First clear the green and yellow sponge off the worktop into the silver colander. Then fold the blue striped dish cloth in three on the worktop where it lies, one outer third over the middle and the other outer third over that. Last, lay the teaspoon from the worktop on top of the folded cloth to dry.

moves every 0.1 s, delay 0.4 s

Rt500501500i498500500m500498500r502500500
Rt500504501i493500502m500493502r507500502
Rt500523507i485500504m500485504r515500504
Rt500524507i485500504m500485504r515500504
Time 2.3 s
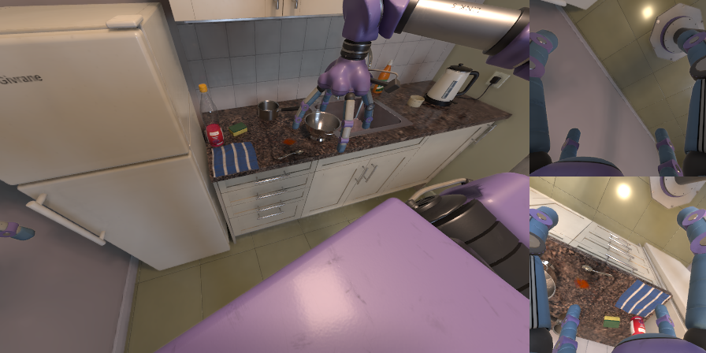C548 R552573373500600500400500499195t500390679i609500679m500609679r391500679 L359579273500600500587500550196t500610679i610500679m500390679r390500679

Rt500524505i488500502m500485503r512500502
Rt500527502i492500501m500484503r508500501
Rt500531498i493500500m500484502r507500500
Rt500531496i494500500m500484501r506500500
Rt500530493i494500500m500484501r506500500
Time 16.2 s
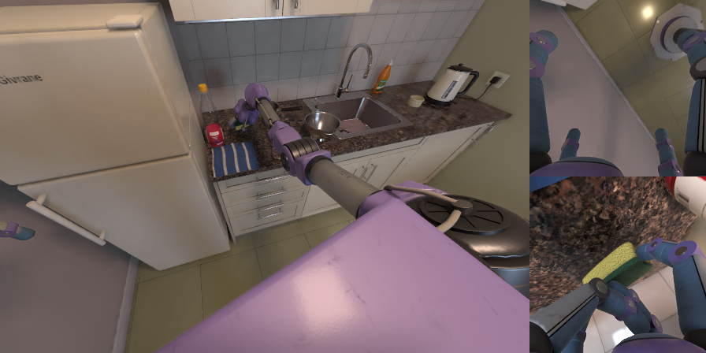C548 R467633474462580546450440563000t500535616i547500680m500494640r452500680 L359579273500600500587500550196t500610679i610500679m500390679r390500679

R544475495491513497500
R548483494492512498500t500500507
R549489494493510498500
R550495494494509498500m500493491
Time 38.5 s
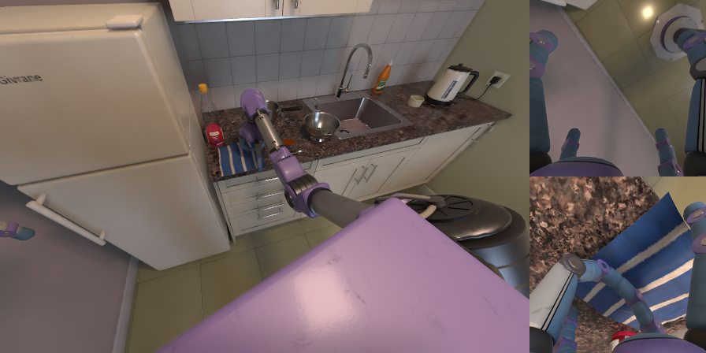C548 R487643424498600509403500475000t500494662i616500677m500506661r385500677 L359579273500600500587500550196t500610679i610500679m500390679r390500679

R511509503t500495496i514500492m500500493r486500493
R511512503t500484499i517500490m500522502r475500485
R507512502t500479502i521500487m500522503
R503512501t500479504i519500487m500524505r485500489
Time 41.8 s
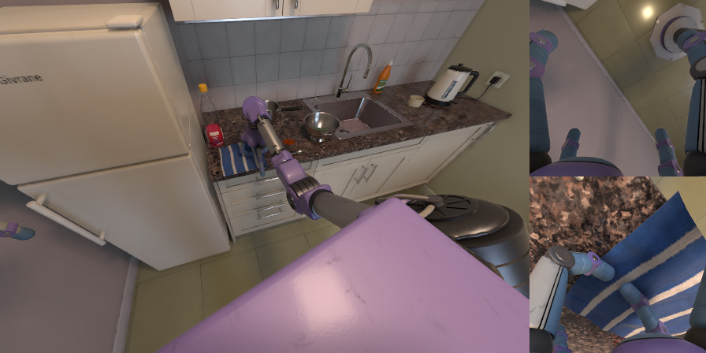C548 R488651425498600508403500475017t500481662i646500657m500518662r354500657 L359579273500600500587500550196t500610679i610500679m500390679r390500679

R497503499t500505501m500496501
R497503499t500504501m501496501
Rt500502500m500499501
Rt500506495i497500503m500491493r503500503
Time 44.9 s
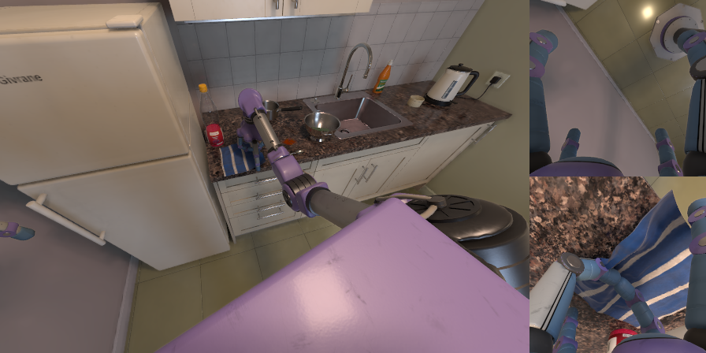C548 R485643424497600508403499475000t500491663i621500676m499507661r384500677 L359579273500600500587500550196t500610679i610500679m500390679r390500679

R470497493500500499500
R471508493
R477514494
R484513496
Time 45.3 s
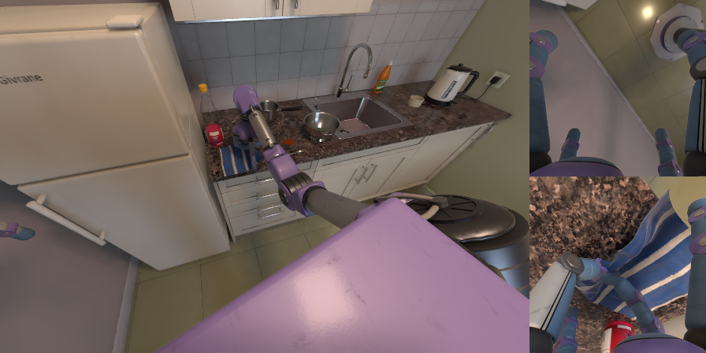C548 R479639422497600508403499475000t500491663i621500676m499507661r384500677 L359579273500600500587500550196t500610679i610500679m500390679r390500679

R492507498
R498502499
hold
hold
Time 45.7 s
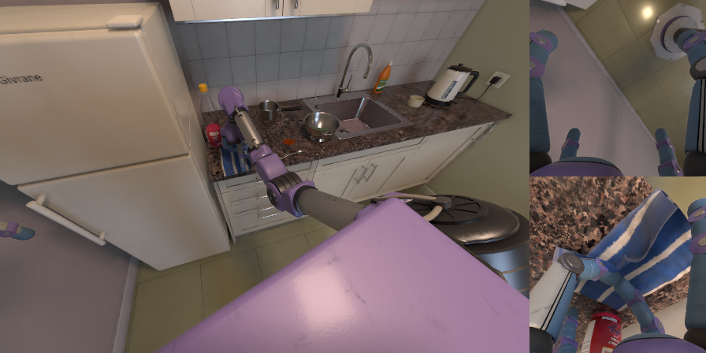C548 R467640419498600508403500475000t500491663i621500676m499507661r384500677 L359579273500600500587500550196t500610679i610500679m500390679r390500679

hold
hold
hold
hold
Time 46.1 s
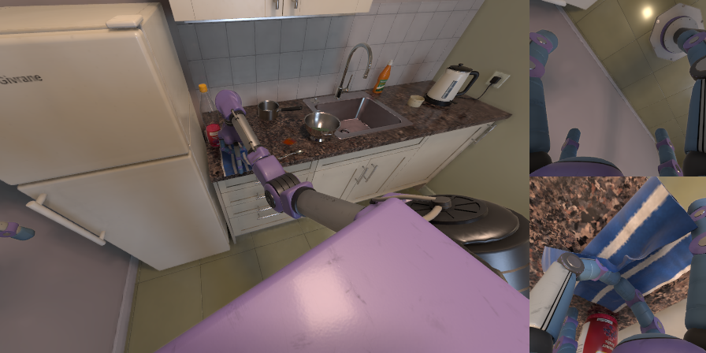C548 R465642418498600508403500475000t500491663i621500676m499507661r384500677 L359579273500600500587500550196t500610679i610500679m500390679r390500679

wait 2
R502498500500497500500
R505496501499494500500
R509493502498490500500
R511491502498488500500
R509493501498486499500
R506496501498484499500
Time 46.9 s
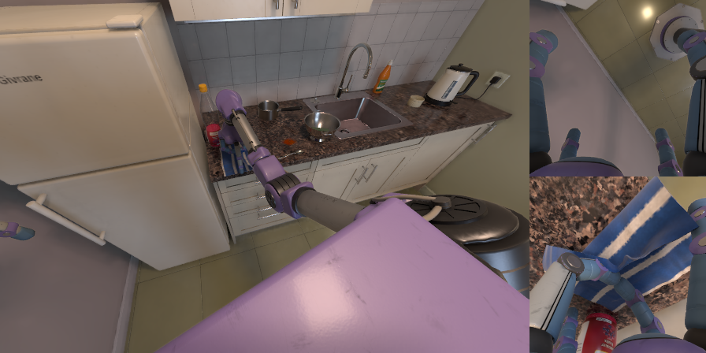C548 R465642418498600508404500473000t500491663i621500676m499507661r384500677 L359579273500600500587500550196t500610679i610500679m500390679r390500679

R502498501499483499500
R501499501499483499500
R500500500499483499500
R500500500499483499500
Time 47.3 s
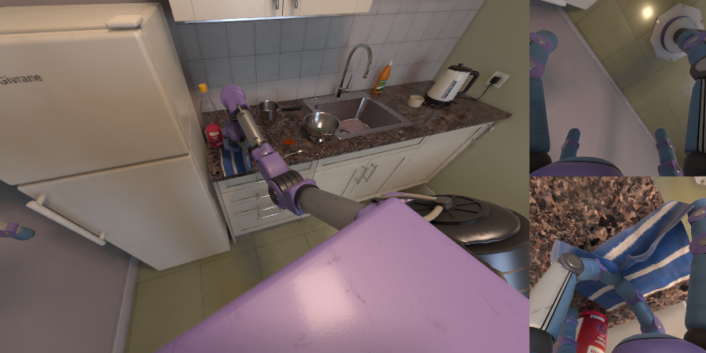C548 R469639419497600505411500454000t500491663i621500676m500507661r384500677 L359579273500600500587500550196t500610679i610500679m500390679r390500679

R500500500499483499500
R499500500499483499500
R499500500499483499500
R498500500499483499500
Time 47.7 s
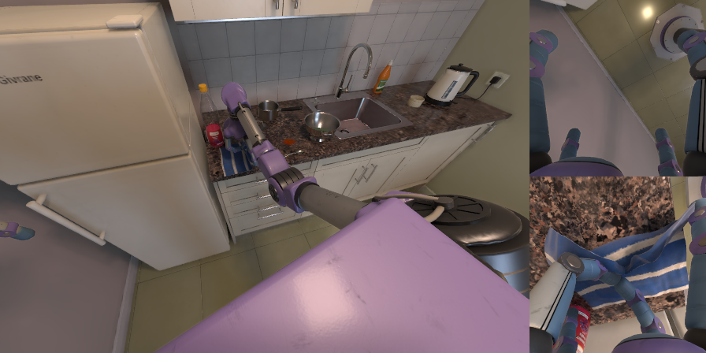C548 R470638419498600503424500435000t500491663i621500676m500507661r384500677 L359579273500600500587500550196t500610679i610500679m500390679r390500679

R495502500500483499500
R493504499500484500500
R493504499500485500500
R494503500500486500500
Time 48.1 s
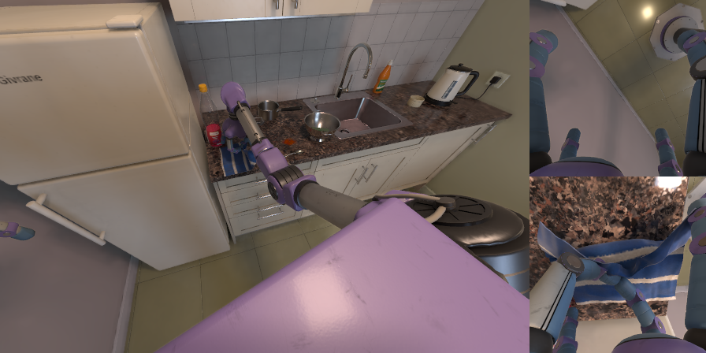C548 R470638419499600500446500416000t500491663i621500676m501507661r384500677 L359579273500600500587500550196t500610679i610500679m500390679r390500679

R495502500501489500500
R496501500501493500500
R499501500500497500500
R500500500
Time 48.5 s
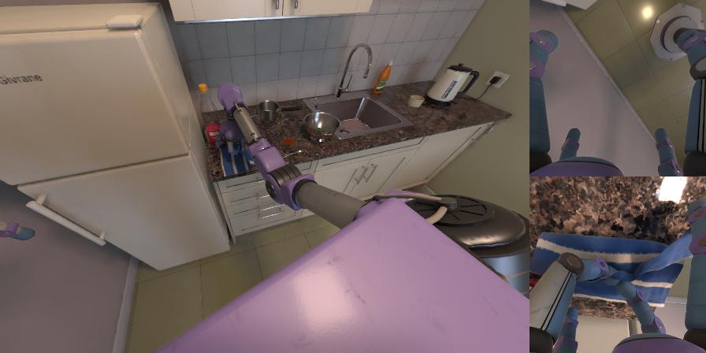C548 R467640419500600500468500405000t500491663i621500676m502507661r384500677 L359579273500600500587500550196t500610679i610500679m500390679r390500679

hold
hold
hold
hold
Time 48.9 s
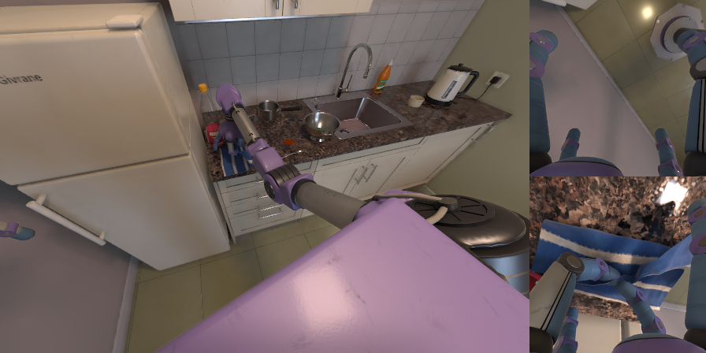C548 R466640419500600500476500403000t500491663i621500676m502507661r384500677 L359579273500600500587500550196t500610679i610500679m500390679r390500679

hold
R501500500500503500500
R502499500500506500500
R504498500500510500500
R506497500500514500500
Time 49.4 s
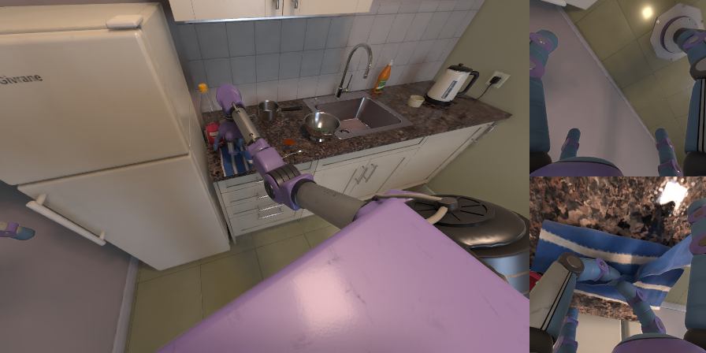C548 R466640419500600500476500403000t500491663i621500676m502507661r384500677 L359579273500600500587500550196t500610679i610500679m500390679r390500679

R506498500500516500500
R505499500500517500500
R503499500499517499500
R501499500499517499500
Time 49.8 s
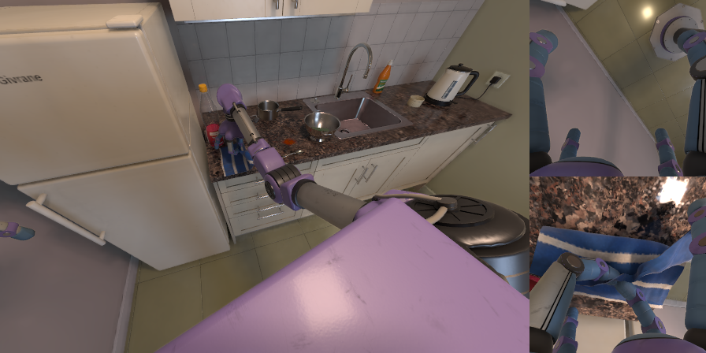C548 R467640419500600500468500405000t500491663i621500676m502507661r384500677 L359579273500600500587500550196t500610679i610500679m500390679r390500679

R500499500500517500500
R500500500500517500500
R500500500500517500500
R500500500500517500500
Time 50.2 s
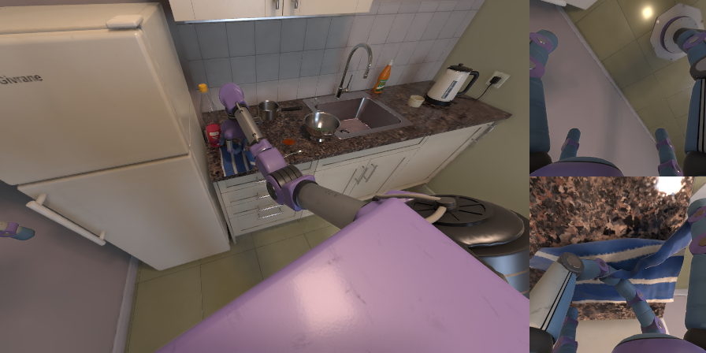C548 R469639419500600500445500416000t500491663i621500676m501507661r384500677 L359579273500600500587500550196t500610679i610500679m500390679r390500679

R500501499500517500500
R498502500500517500500
R493505499501516500500
R489509498502514501500
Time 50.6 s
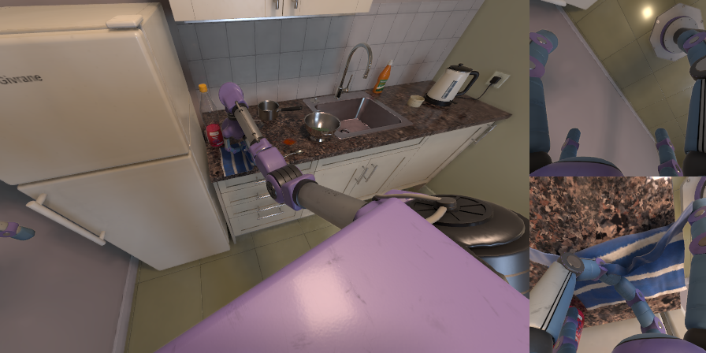C548 R469639419500600500425500433000t500491663i621500676m500507661r384500677 L359579273500600500587500550196t500610679i610500679m500390679r390500679

R488511497502513501500
R489510498502513501500
R491507499501510500500
R494505499501507500500
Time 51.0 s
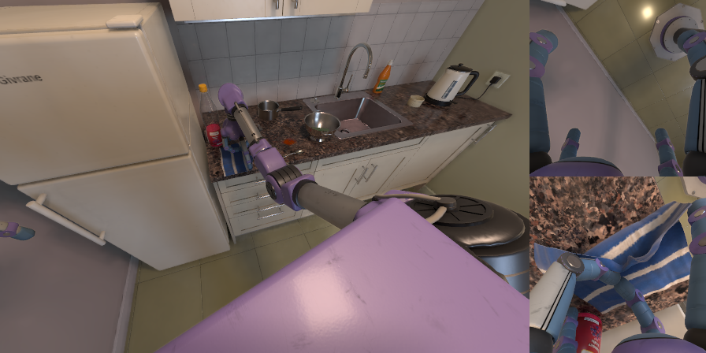C548 R468640419500600501411500454000t500491663i621500676m500507661r384500677 L359579273500600500587500550196t500610679i610500679m500390679r390500679

R497502500
hold
hold
hold
